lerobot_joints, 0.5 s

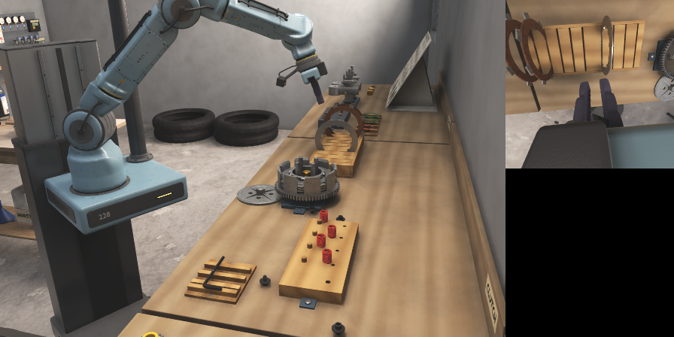R joints -47 38 21 77 -51 65 20, 425 526 173, 34 12 -93, 64 -76 14, 14. Torso joints 482. Base. Camera 1305 -438 460, -73 59 -35, 64 77 -5
{"j1.pos": -46.8, "j2.pos": 38.1, "j3.pos": 21.4, "j4.pos": 76.9, "j5.pos": -51.5, "j6.pos": 64.9, "j7.pos": 19.9, "grip.pos": 19, "t1.pos": 481.8, "forward.pos": 0.0, "left.pos": 0.0, "turn_left.pos": 0.0}

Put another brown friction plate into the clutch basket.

{"j1.pos": -55.6, "j2.pos": 45.5, "j3.pos": 19.6, "j4.pos": 63.7, "j5.pos": -50.7, "j6.pos": 67.8, "j7.pos": 30.8, "grip.pos": 19, "t1.pos": 481.8, "forward.pos": 0.0, "left.pos": 0.0, "turn_left.pos": 0.0}
